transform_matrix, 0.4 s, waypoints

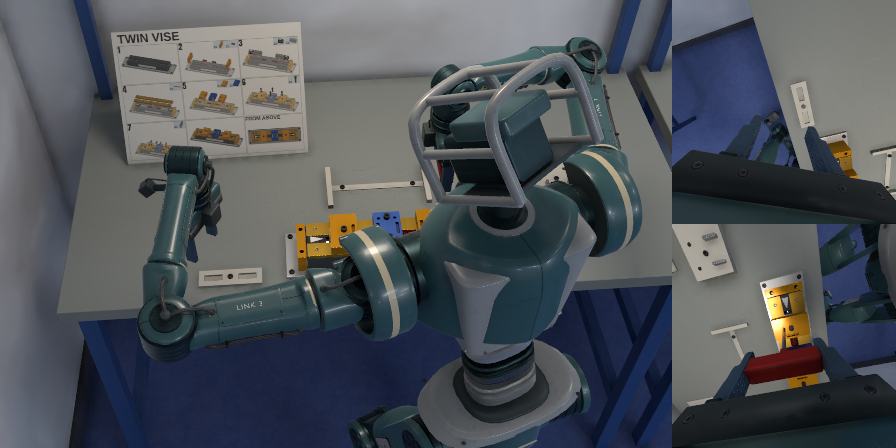R 308 -65 221, 0 0 -100, -94 34 0, 80. L 363 414 176, 0 0 -100, 66 -75 1, 61. Base. Camera -687 597 1409, 60 -26 -75, -41 -91 -1
right matrix: -0.341 -0.940 0.002 0.308 -0.940 0.341 0.000 -0.065 0.000 -0.002 -1.000 0.221; gripper: 0.080
left matrix: 0.754 0.657 0.004 0.363 0.657 -0.754 -0.004 0.414 0.001 0.006 -1.000 0.176; gripper: 0.061
base: 0.000 0.000 0.000

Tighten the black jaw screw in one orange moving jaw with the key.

right matrix: -0.119 -0.993 -0.005 0.298 -0.993 0.119 -0.001 -0.046 0.001 0.005 -1.000 0.209; gripper: 0.069
left matrix: 0.756 0.655 0.000 0.363 0.655 -0.756 -0.005 0.414 -0.004 0.004 -1.000 0.176
